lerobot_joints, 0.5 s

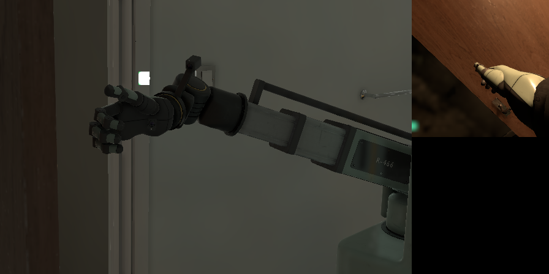R joints -66 108 92 92 64 -53 19, 172 703 1266, -85 48 -22, 48 88 7, 0, tips 65 96 80, 23 80 105, 5 84 111, -14 78 105. Torso joints 597. Camera -458 1206 1430, 69 -69 -20, -70 -71 3
{"j1.pos": -66.5, "j2.pos": 108.4, "j3.pos": 91.7, "j4.pos": 91.7, "j5.pos": 64.1, "j6.pos": -53.2, "j7.pos": 18.6, "grip.pos": 0, "thumb_x.pos": 64.5, "thumb_y.pos": 95.7, "thumb_z.pos": 79.9, "index_x.pos": 23.1, "index_y.pos": 80.4, "index_z.pos": 105.1, "middle_x.pos": 4.8, "middle_y.pos": 83.9, "middle_z.pos": 111.0, "ring_x.pos": -13.6, "ring_y.pos": 78.4, "ring_z.pos": 105.4, "t1.pos": 597.4}

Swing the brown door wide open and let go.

{"done": true}
